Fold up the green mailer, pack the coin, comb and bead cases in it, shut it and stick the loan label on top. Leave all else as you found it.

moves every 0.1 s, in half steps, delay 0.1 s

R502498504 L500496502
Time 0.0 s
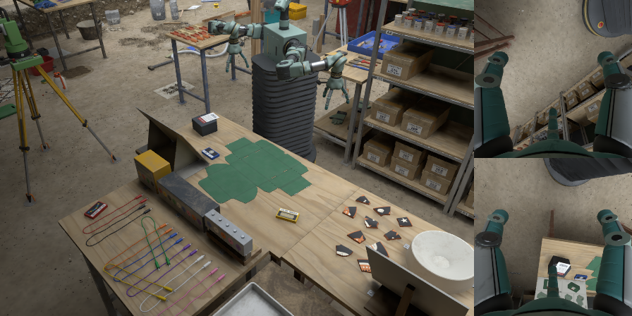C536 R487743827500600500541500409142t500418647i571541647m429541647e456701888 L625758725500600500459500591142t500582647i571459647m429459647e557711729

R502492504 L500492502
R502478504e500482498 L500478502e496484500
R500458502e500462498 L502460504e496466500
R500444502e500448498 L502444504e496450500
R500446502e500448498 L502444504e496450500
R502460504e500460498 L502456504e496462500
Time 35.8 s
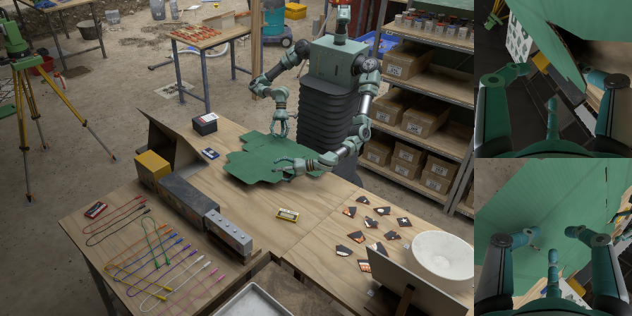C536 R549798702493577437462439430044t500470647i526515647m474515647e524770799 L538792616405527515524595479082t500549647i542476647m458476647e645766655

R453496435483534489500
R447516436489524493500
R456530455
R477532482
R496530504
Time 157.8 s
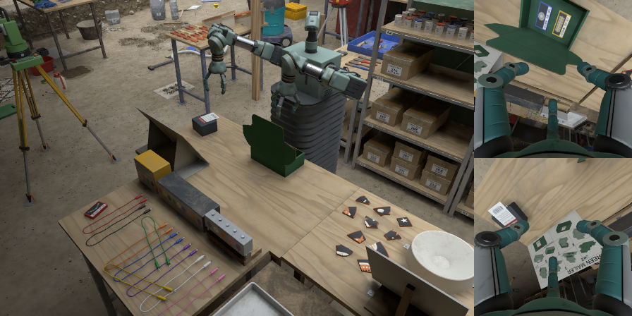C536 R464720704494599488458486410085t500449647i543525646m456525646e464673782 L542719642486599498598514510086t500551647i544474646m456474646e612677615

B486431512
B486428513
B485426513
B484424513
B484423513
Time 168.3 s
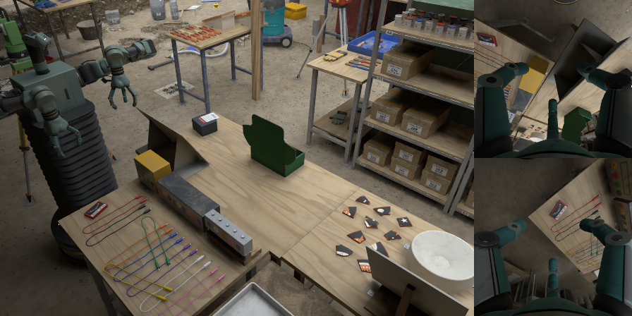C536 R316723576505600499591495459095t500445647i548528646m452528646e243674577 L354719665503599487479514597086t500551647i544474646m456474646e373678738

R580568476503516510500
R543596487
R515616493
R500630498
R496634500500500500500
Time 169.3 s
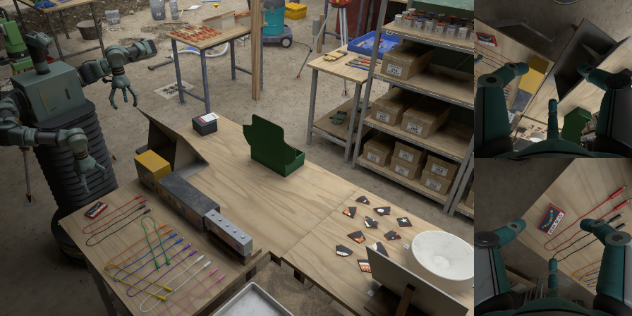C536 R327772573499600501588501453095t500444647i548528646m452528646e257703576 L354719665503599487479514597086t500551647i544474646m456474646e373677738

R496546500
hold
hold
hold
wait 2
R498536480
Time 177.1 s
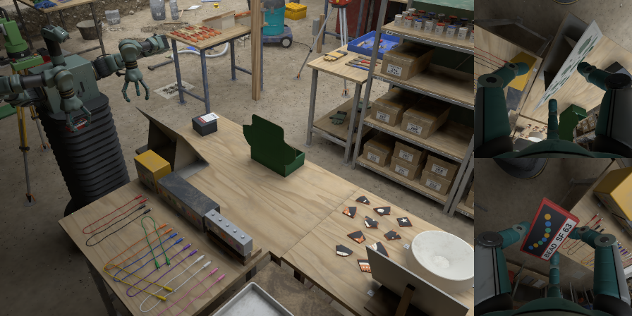C536 R313720623503600498578497438059t500453646i527519645m473519645e244662606 L368719685503599487483514598086t500551647i544474646m456474646e391678758

B490560487
B489563487
B489566487
B489569486
B489572485
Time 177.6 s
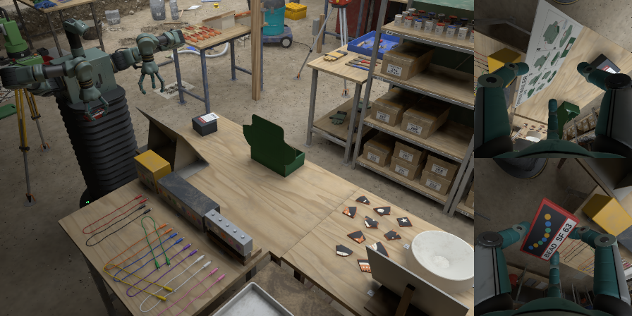C536 R328720647503600498575497434059t500453646i527519645m473519645e257662633 L385719707502599486488514598086t500551647i544474646m456474646e411678778

B488574484
B488575484
B488576484
B488576484
B487577484
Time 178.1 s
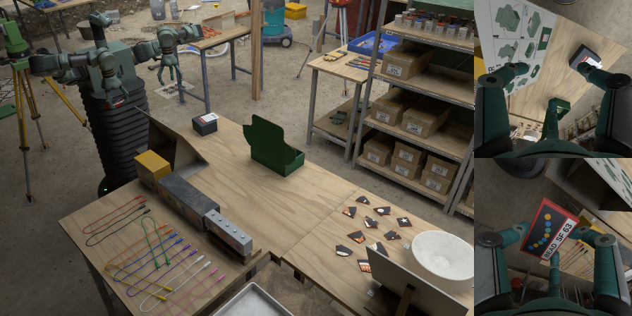C536 R346720673502600498571497430059t500453646i527519645m473519645e275662664 L407719730501599486493514599086t500551647i544474646m456474646e436678799

B487577484
B488576484
B488575485
B488574485
B489572485
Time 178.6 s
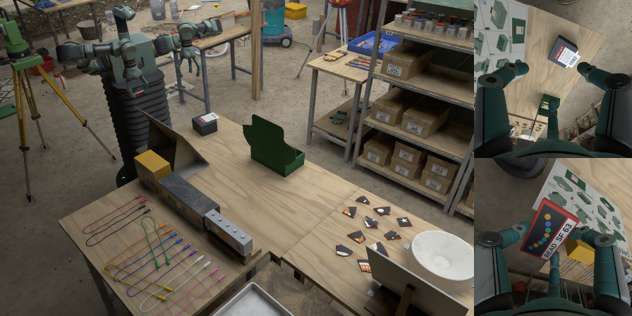C536 R366720700502600498567497426059t500453646i527519645m473519645e294662694 L430719753500599486498514599086t500551647i544474646m456474646e463678821

B489569485
B489567486
B489564487
B491561487
B491556488
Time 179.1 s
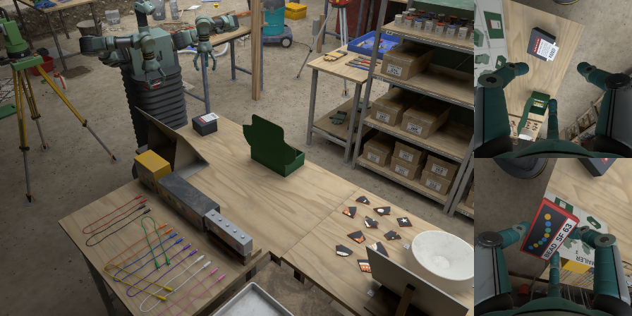C536 R384720722502600497564497423059t500453646i527519645m473519645e312662719 L451719772500599486503514599086t500551647i544474646m456474646e487678837

B492552489
B492548490
B493544490
B493539492
B494534494
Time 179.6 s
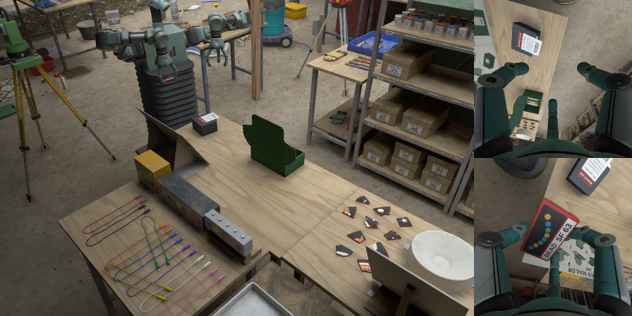C536 R397720737502600497561497421059t500453646i527519645m473519645e325662736 L466718785499599486507514599086t500551647i544474646m456474646e504677848

B495529495
B496523495
B497517496
B499512498
hold
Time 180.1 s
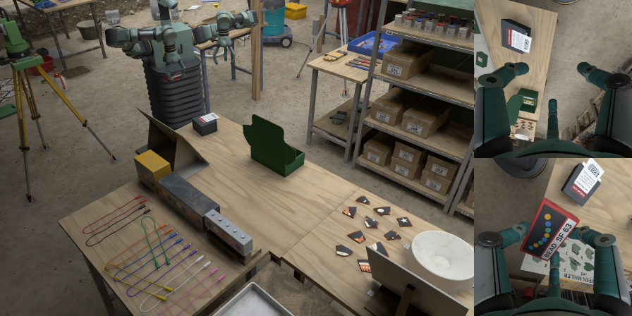C536 R406720743501600498560497420059t500453646i527519645m473519645e333662744 L475720790498599487508514599086t500551647i544474646m456474646e513678854

B499503497
B498506491
B498513483
B499521475
B499528467
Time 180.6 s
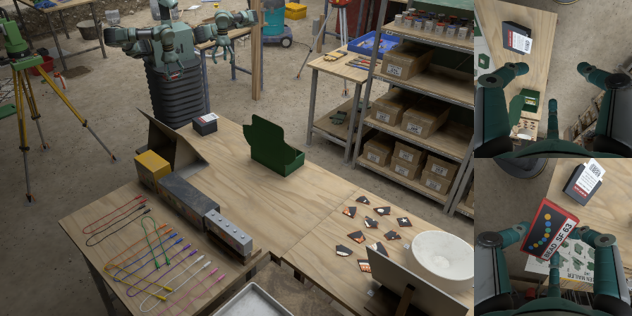C536 R402720745502600497556497418059t500453646i527519645m473519645e331662749 L473718789499599486512514598086t500551647i544474646m456474646e516678851

B498535459
B498541451
Ri499485498 B498547444
B498552438
B498557433
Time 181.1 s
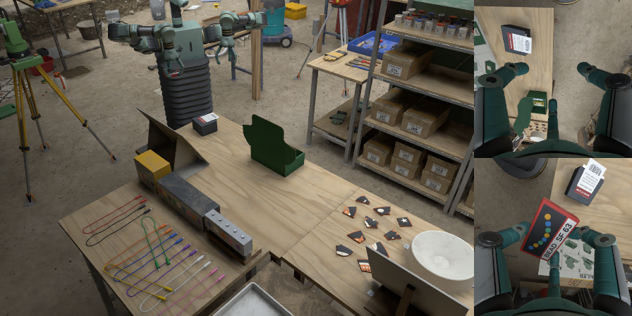C536 R400720753502600497541497409059t500453647i527519645m474519645e331662770 L478718784496599487529514595086t500551647i544474646m456474646e531678838

B498561427
B499565422
B499569418
B499571416
B499572414
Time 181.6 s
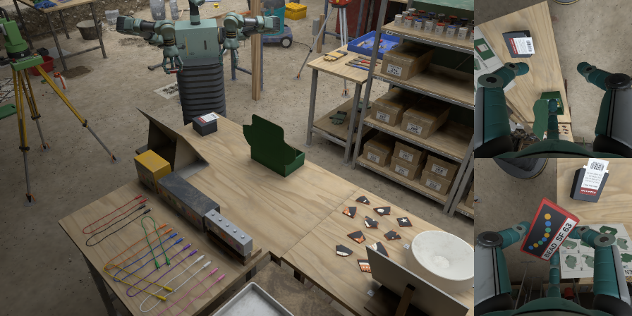C536 R400720767501600496516496401059t500453647i527519645m474519645e337662801 L483718776493599488553514584086t500551647i544474646m456474646e548677814

B499574412
B499575411
B499575410
B499574412
B499572413
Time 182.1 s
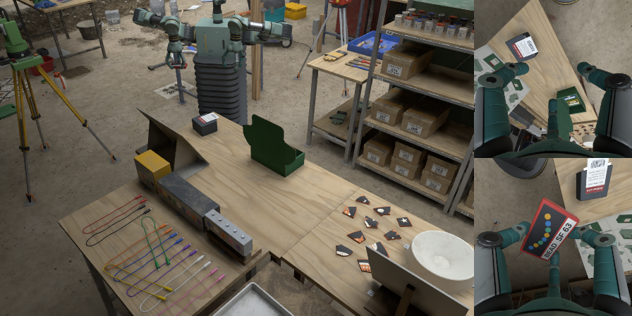C536 R405720781499600497485497401059t500453647i527519645m474519645e355663833 L487719764489599491576514564086t500551647i544474646m456474646e559678781

B500570416
B499568419
B499564424
B498560428
B498556433
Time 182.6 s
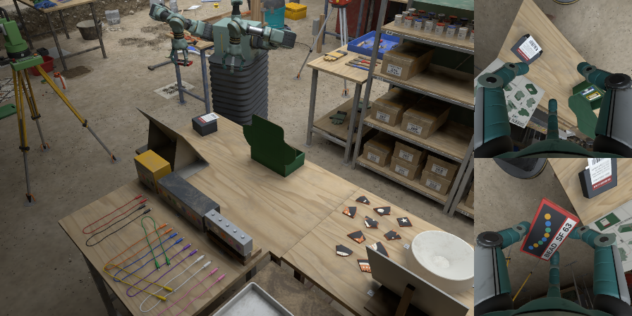C536 R411720792498600497458496409059t500453647i527519645m474519645e377662856 L486718754487599494590514540086t500551647i544474646m456474646e560678750

B498551439
B499545446
B498539453
B498533460
B498527468
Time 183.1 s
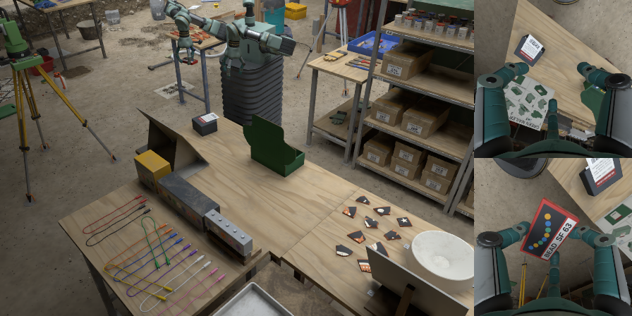C536 R417720798498600497443497418059t500453647i527519645m474519645e395662867 L483719747487599497596514523086t500551647i544474646m456474646e556677730

B499520477
B499513485
hold
B500504498
B500508500
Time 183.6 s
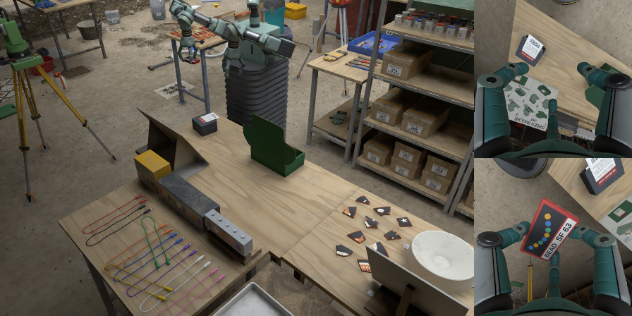C536 R419720799498600497439497421059t500453647i527519645m474519645e401662869 L483719745486599497597514519086t500551647i544474646m456474646e554677725

B501515498
B502522498
B502529498
B502535498
B502541497
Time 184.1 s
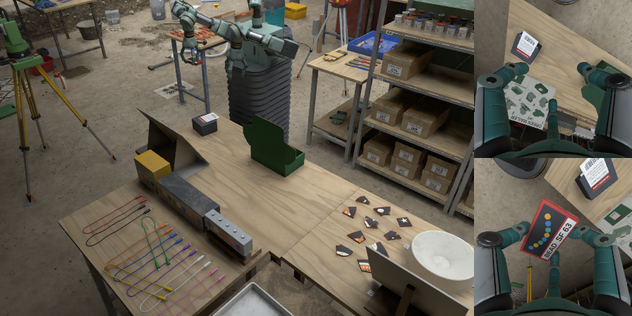C536 R426720792498600497438497421059t500453647i527519645m474519645e409662861 L489719737487599497597514518086t500551647i544474646m456474646e562678716

B503547496
B504552496
B504556496
Ri498485497m502484498 B504560496
B504565495
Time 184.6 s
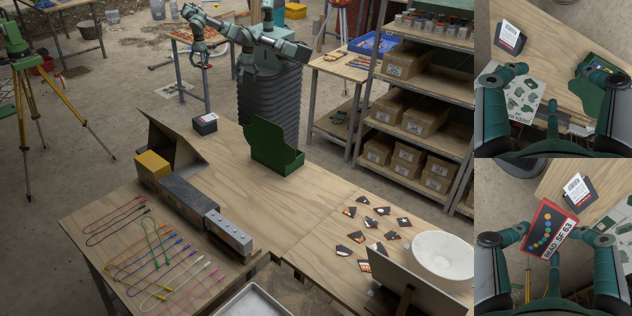C536 R442720774498600497437497422059t500453647i527519645m474519645e426662844 L505719719487599497598514517086t500551647i544474646m456474646e577678696

B505568495
B505571495
B505573495
B505574495
B505575495
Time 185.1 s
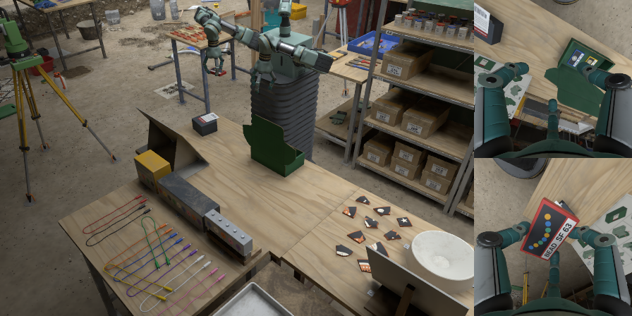C536 R465720749498600497436497423059t500453647i527519645m474519646e450662819 L527719692486599498598514515086t500551647i544474646m456474646e598678669

B505575494
B505575494
B505574494
B505572495
B505569495
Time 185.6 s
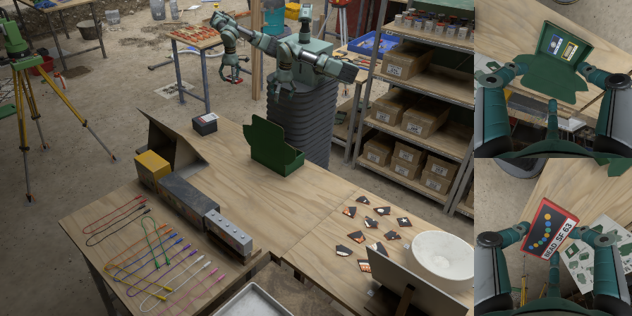C536 R488720722498600498434497425059t500453647i527519645m474519646e474662793 L548719664486599498598514513086t500551647i544474646m456474646e619678640

B505566496
B505563496
B504560496
B504555496
B503550496
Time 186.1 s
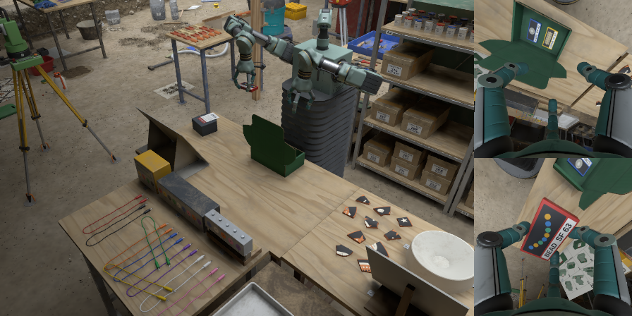C536 R506720699498600498433497426059t500453647i527519645m474519646e493662770 L566719641486599498598514512086t500551647i544474646m456474646e636678615

B503544496
B502538497
B502532498
B502526498
B502520498
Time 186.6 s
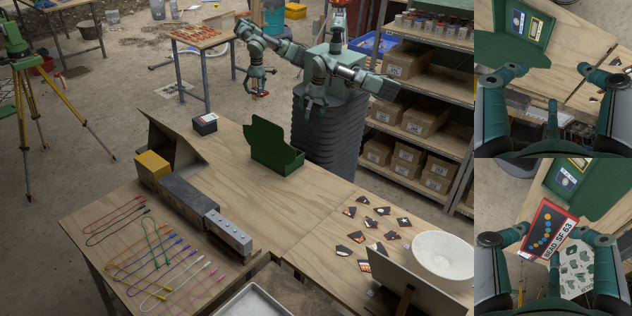C536 R517720686498600498432497426059t500453647i527519645m474519646e505662757 L576719627486599498598514510086t500551647i544474646m456474646e646677600

B501512499
B500506500
hold
hold
hold
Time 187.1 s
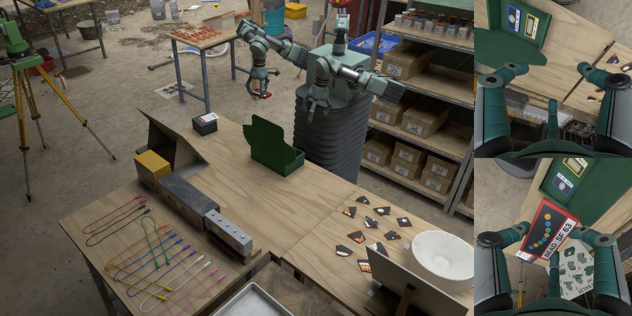C536 R519720684498600498432497426059t500453647i527519645m474519646e507662755 L578719625486599498599514510086t500551647i544474646m456474646e648677597

hold
hold
B497498502
B488491507
B475481514
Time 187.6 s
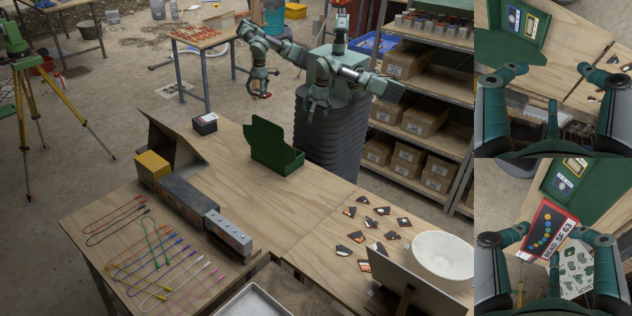C536 R520720683498600498433497426059t500453647i527519645m474519646e507662755 L579719624486599499598514511086t500551647i544474646m456474646e649678599

B466473519
B465472519
B472478515
B485489508
hold
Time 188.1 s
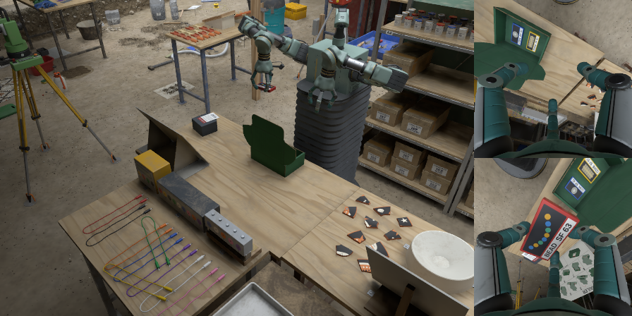C536 R526719700498600496437495422059t500453647i527519645m474519646e509662767 L589717645486599496598514516086t500551647i544474646m456474646e659678618

hold
hold
hold
hold
hold
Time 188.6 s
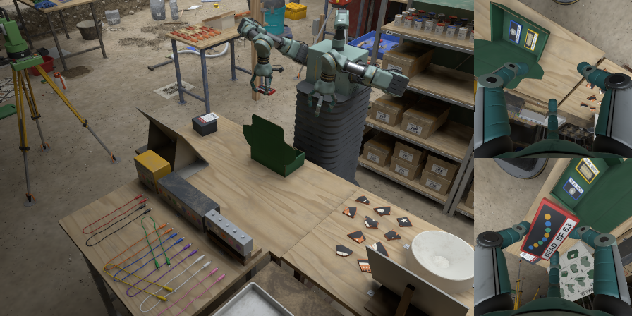C536 R525720695498600498437497422059t500453647i527519645m474519646e509662766 L588719639486599498598514516086t500551647i544474646m456474646e660677618

hold
hold
hold
hold
hold
